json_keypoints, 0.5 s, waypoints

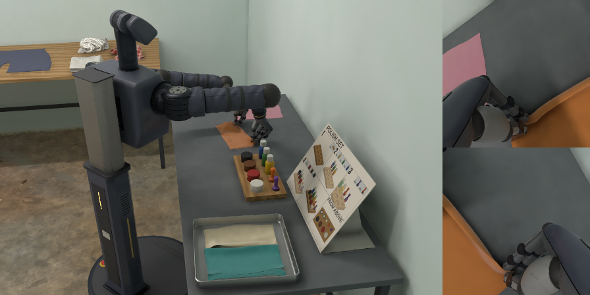R 557 -230 23, -37 17 -91, 89 -22 -40, 0, tips 17 33 124, 24 45 124, 6 43 124, -10 43 56, -22 42 51. L 653 -57 20, -22 10 -97, -82 52 24, 0, tips 14 -38 126, 24 -50 125, 7 -51 127, -10 -41 66, -21 -39 59. Base. Camera -996 -1266 1070, 68 54 -50, 62 -79 -1
{"right": {"points": [601.4, -250.3, 133.1, 548.3, -227.9, 27.4, 566.0, -232.3, 19.4], "thumb": [16.6, 33.5, 123.5], "index": [24.5, 45.5, 124.0], "middle": [5.6, 43.4, 123.6], "ring": [-10.2, 43.1, 56.1], "little": [-22.0, 41.7, 51.0]}, "left": {"points": [678.6, -69.4, 136.9, 644.5, -52.3, 22.7, 661.0, -62.6, 18.0], "thumb": [14.2, -38.0, 126.3], "index": [23.8, -49.7, 125.4], "middle": [6.7, -51.3, 127.3], "ring": [-9.8, -40.5, 65.7], "little": [-21.0, -39.4, 59.1]}, "base": [0.0, 0.0, 0.000]}

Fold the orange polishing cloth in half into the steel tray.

{"right": {"thumb": [16.9, 50.6, 117.3], "index": [20.7, 38.0, 120.5], "middle": [5.0, 37.6, 120.1], "ring": [-10.4, 43.4, 56.0], "little": [-21.5, 41.5, 51.2]}, "left": {"points": [678.5, -69.3, 136.3, 644.4, -52.1, 22.1, 660.9, -62.4, 17.4], "thumb": [17.2, -69.0, 115.3], "index": [20.8, -40.7, 121.4], "middle": [4.7, -36.3, 119.3], "ring": [-9.8, -40.5, 60.5], "little": [-20.1, -40.5, 54.2]}}
